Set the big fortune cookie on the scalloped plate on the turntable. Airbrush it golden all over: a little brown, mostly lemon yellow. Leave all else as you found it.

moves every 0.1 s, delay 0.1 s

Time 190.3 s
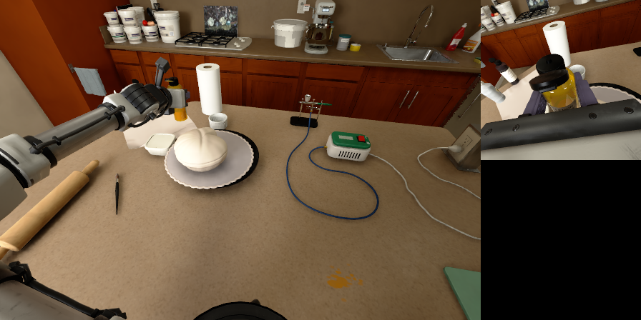C542 R452574412514534593599500486043e416549271 E500542

B476543532
B475544533
B475544534
B475544533
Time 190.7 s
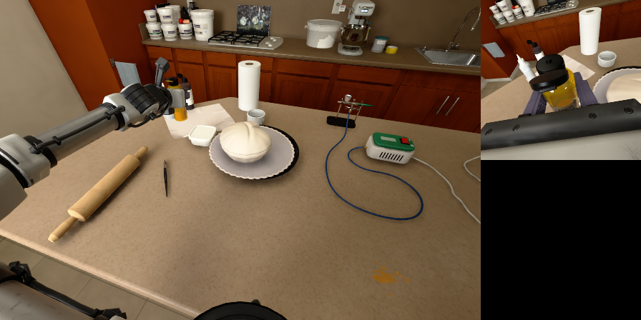C542 R452574412514534593599500485043e416549271 E500542

B475543533
B476543532
B477542531
B477540530
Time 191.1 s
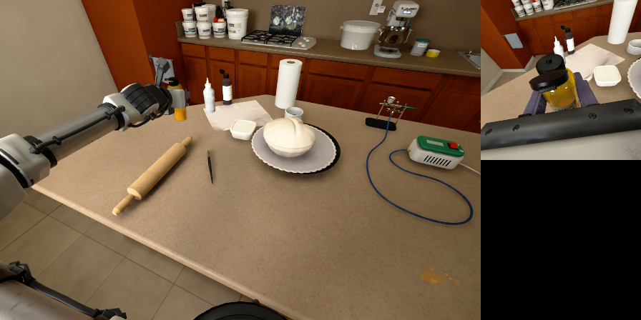C542 R452574412514534593599500485043e416549271 E500542

B478538529
B480536528
B481534526
B483531523
